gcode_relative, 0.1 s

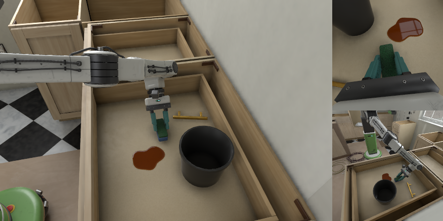R 862 111 34, 1 -71 -71, -100 -1 0, 38. Camera 738 -488 779, 16 67 -73, 98 -21 2

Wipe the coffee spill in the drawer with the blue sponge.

G91 G1 X11.8 Y-17.2 Z-0.3 A0.0 B0.1 C1.6 S27.9
